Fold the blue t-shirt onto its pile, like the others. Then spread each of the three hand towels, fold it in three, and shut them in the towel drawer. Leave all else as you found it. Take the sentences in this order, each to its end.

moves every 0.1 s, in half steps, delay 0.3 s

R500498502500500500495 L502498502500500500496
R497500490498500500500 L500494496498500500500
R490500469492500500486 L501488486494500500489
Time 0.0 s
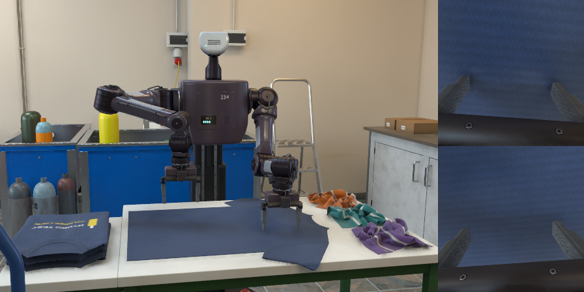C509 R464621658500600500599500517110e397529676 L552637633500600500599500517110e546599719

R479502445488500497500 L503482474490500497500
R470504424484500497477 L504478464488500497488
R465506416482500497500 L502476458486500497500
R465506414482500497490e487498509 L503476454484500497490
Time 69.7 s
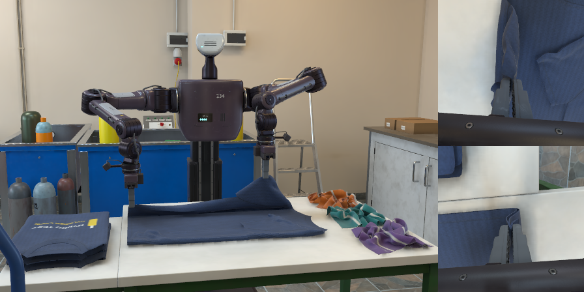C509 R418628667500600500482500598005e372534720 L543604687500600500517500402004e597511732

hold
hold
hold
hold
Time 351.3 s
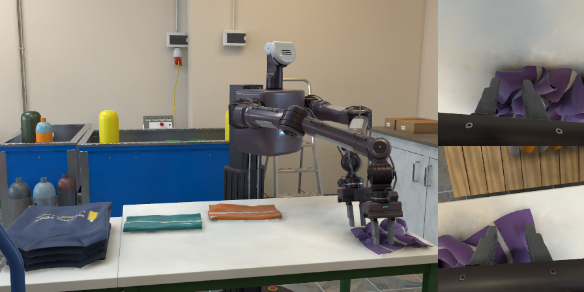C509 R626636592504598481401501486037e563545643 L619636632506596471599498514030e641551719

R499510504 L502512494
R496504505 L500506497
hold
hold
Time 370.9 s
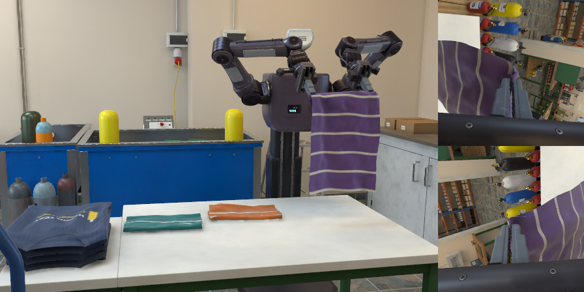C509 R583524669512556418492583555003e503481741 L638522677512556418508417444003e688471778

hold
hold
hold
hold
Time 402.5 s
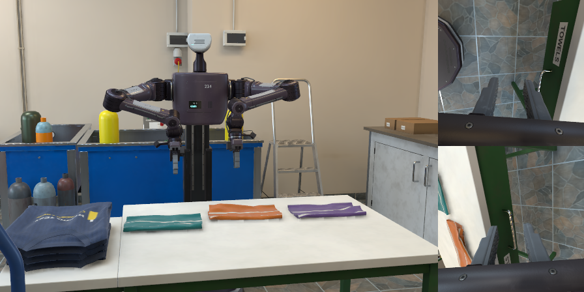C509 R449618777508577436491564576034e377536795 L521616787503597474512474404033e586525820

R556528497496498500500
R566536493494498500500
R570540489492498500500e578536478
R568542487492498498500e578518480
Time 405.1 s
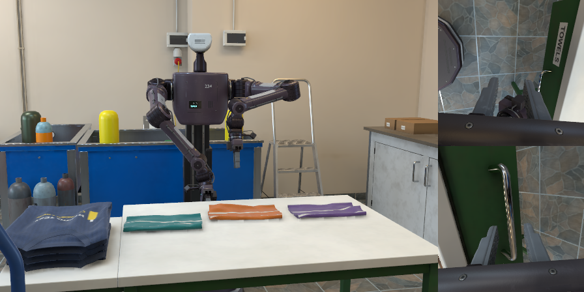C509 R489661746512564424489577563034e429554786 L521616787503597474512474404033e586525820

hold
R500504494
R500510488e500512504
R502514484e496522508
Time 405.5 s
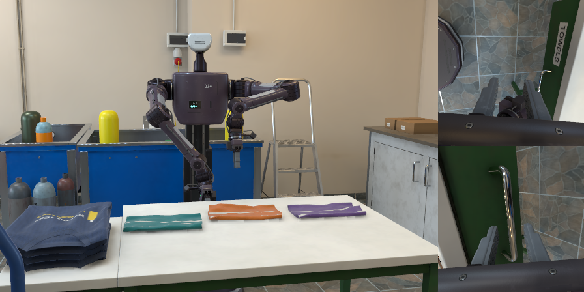C509 R488661745512564424489577563034e429554786 L521616787503597474512474404033e586525820

R500516480e494524510
R500518480e496526512
R502518480500498498500e498524512
R502512484e498516508
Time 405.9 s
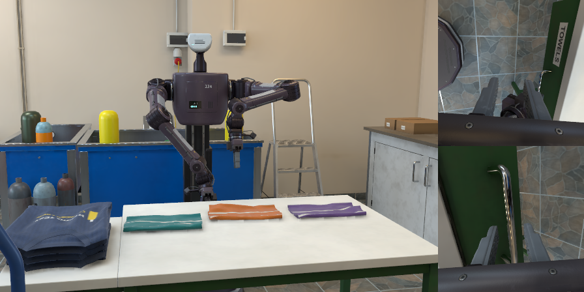C509 R489665741512564424489577563034e428557788 L521616787503597474512474404033e586525820

R500506492e498514506
hold
hold
hold
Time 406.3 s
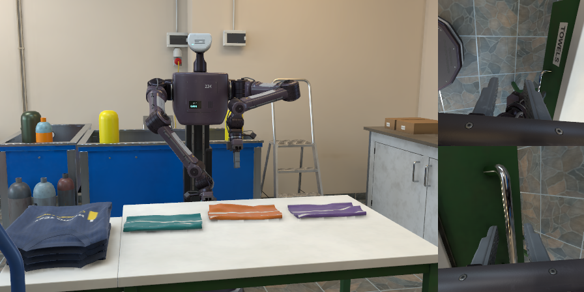C509 R489668738513564425489577564034e427561790 L521616787503597474512474404033e586525820

R498500502500500500466
hold
R500498502
hold
hold
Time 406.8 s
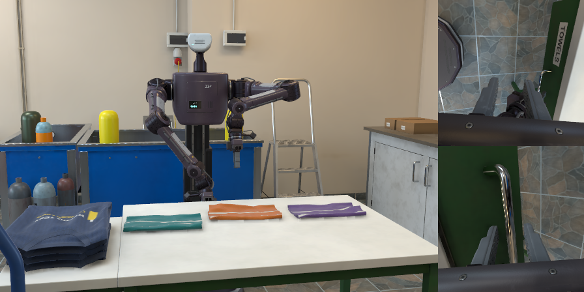C509 R489668738513564425489577564034e427562790 L521616787503597474512474404033e586525820

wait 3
R498500508
R496500514e490508504
R496500522e484510504
R493500528502500500500e486510504
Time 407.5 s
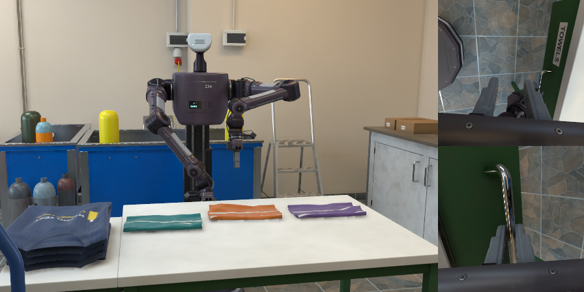C509 R489668738513564424489577563012e427561790 L521616787503597474512474404033e586525820

R493500530
R493500528
R495500526
R495500526504500500500
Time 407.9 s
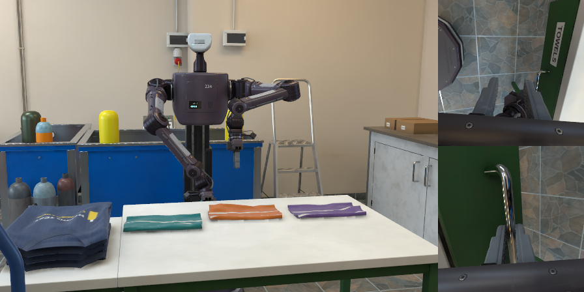C509 R489668741513564424489577563012e424563790 L521616787503597474512474404033e586525820

R496500522
R498500516
hold
R498500506
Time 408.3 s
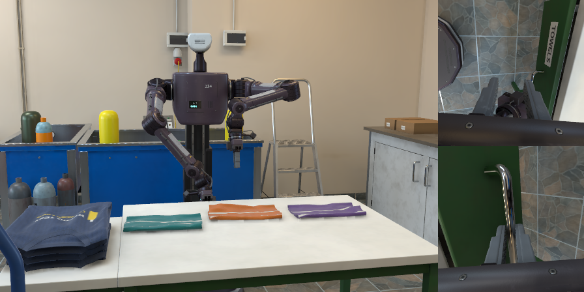C509 R488668746512565425489576564012e423563790 L521616787503597474512474404033e586525820

hold
hold
R498500516
R495500528504500500500
R493500542506500500500
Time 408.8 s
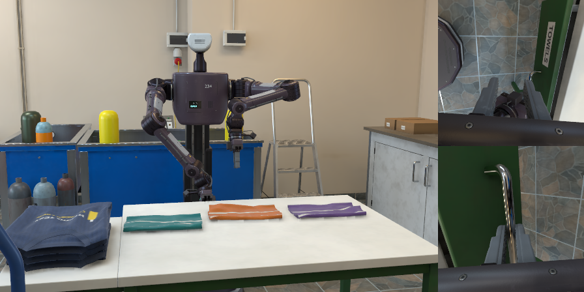C509 R488668747512565425489576564012e422563790 L521616787503597474512474404033e586525820

R491502552508500500500
R491502556508500500500
R491502556508500500500
R491502554510500500500
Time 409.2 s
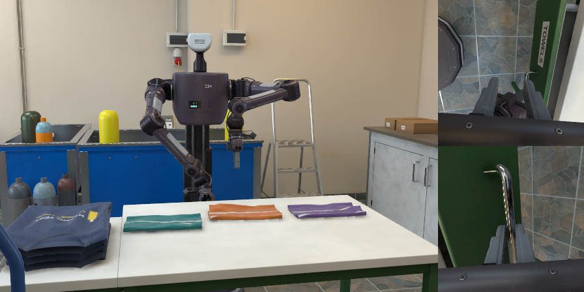C509 R486668754512567427488574566012e420563790 L521616787503597474512474404033e586525820

R491502554510500500500
R491502554510500500500e490504502
R491502554510500500500e490506504
R491504554510500500500
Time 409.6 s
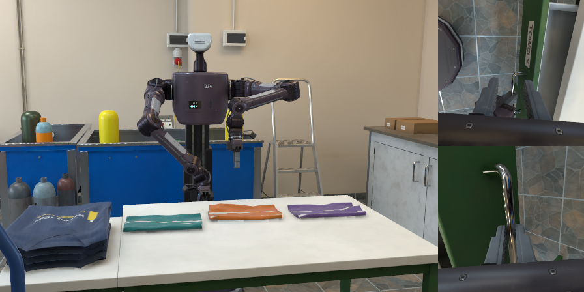C509 R485668765511571430488571570012e417564791 L521616787503597474512474404033e586525820

R491504556512500500500
R491504556512500500500
R491504556512500500500
R491504556512500500500
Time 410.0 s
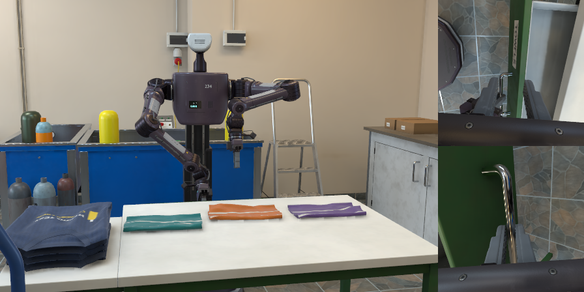C509 R483668776510575434487566574012e414566792 L521616787503597474512474404033e586525820

R491506554512500500500
R493506542510500498500
R495506530
R498506516
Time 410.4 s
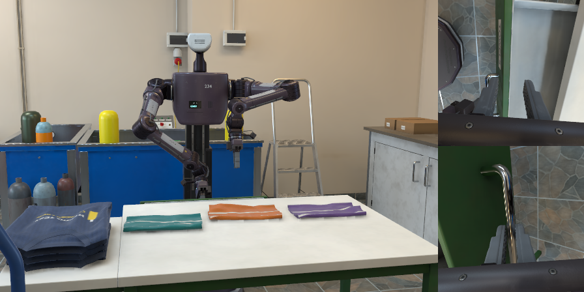C509 R481668786509579439486561578012e410569794 L521616787503597474512474404033e586525820

hold
hold
R498506512506500498500
R498504520
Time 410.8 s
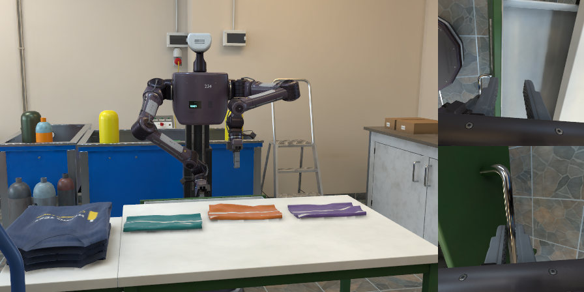C509 R480668790509580440486560579012e410569795 L521616787503597474512474404033e586525820

R495504528506500500500
R495504532508500500500
R495504534
R495502534506500498500
R495502534508500500500
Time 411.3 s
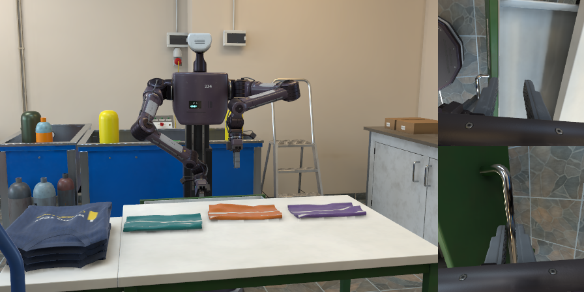C509 R480668793509581442486559580012e408571796 L521616787503597474512474404033e586525820

R495502532508500500500
R495502532506500498500
R495502534506500498500
R495500534508500500500
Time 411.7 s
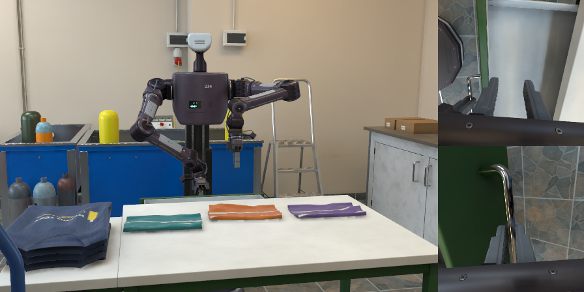C509 R479668799508583445486556582012e407573798 L521616787503597474512474404033e586525820

R495500532
R495500526504500498500
R498500518504500498500
R498500510
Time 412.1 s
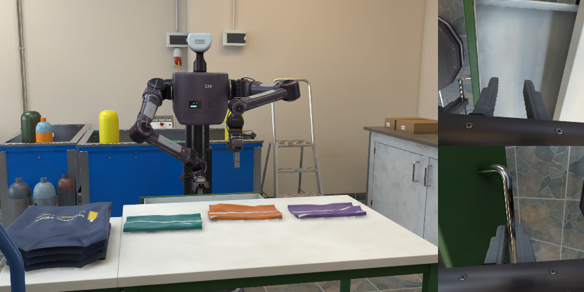C509 R478668805508585448485553583012e406574800 L521616787503597474512474404033e586525820

R500500506
hold
hold
R500500506502500498518
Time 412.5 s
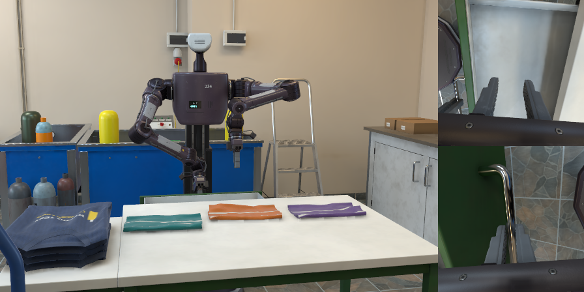C509 R477668807508585448485552584012e405575800 L521616787503597474512474404033e586525820

hold
hold
R500500504
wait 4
R498496502500500500478
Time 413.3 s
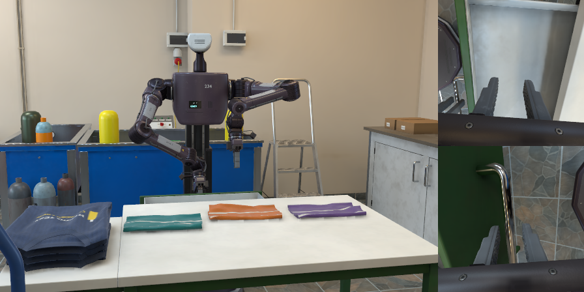C509 R477668808509586449485552584030e405575800 L521616787503597474512474404033e586525820

R498490506
R498482510502500500488
R496476514504500500500
R496474516506500502500
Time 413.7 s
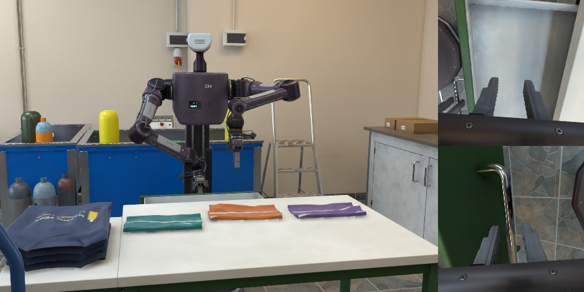C509 R477667808509586449485551585030e404575800 L521616787503597474512474404033e586525820

R496472516504502502510
R496476514502500500516
R498484510502500500500
R498480508504500500500 L498498500502500500503
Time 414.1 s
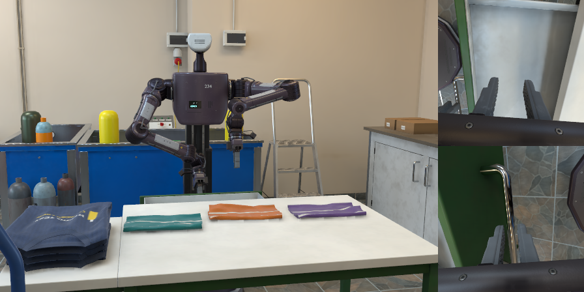C509 R477662811508588452485548586025e398577804 L521616787503597474512474404033e586525820

R494468510508502500500 L496498496e492490492
R490454510512502500503 L494498492504500500504
R484446510514502502500 L494498492508498500500
R482442508512504502500 L494500492508498502500
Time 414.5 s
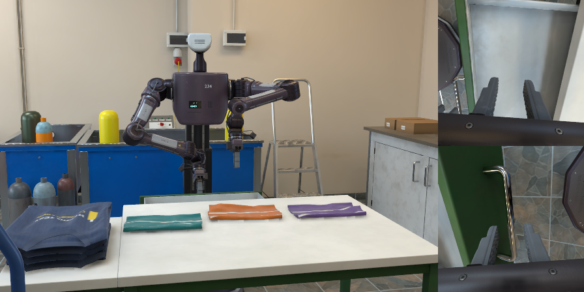C509 R476657813508589455485546588034e393580810 L521616787503597475512475404033e585524819

R480442502512504502500e465540643 L496500490506500502500
R478442494514502502500e483532648 L498500486508500500500
R474444489514502504503e509524642 L496498486508498500500
R477444472514502502500e545526631 L496500486506500502503
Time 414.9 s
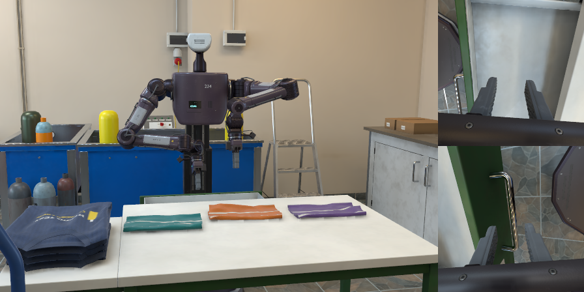C509 R473645814506593464487536592037e382590838 L520616784502598480513480403037e584524818

R477444452514500502500e584530614 L496502486506500502500
R475450437514500502500e610530582 L498502484506500500500
R479456430512502502500e621526535 L498502484506500500504
R482466424512502502500 L498502484506500500500
